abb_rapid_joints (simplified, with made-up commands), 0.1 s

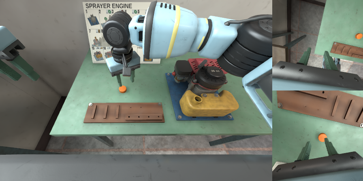R joints 129 5 -93 83 97 -89 -128, 501 44 62, -1 -1 -100, -44 90 0, 46. L joints 147 66 -89 119 -70 106 -125, 414 320 187, 0 1 -100, 0 -100 -1, 44. Torso joints 326. Base. Head 0 54. Camera 212 0 396, 58 0 -81, 0 -100 0
T_ROB_R: MoveAbsJ [128.9,4.7,-92.8,83.0,96.8,-89.0,-127.9], v10, fine, tool0;
T_ROB_R: g_MoveTo 46.0;
T_ROB_L: MoveAbsJ [146.5,66.3,-88.9,119.0,-70.0,105.5,-124.7], v10, fine, tool0;
T_ROB_L: g_MoveTo 44.2;
Set_torso [326.1];
Set_base [0.0,0.0,0.0];
Set_head [0.0,54.5];

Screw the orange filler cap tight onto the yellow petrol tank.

T_ROB_R: MoveAbsJ [127.6,1.9,-94.0,81.7,95.4,-87.3,-130.9], v200, fine, tool0;
T_ROB_L: MoveAbsJ [146.4,66.3,-88.9,119.1,-70.0,105.4,-124.7], v10, fine, tool0;
Set_torso [326.9];
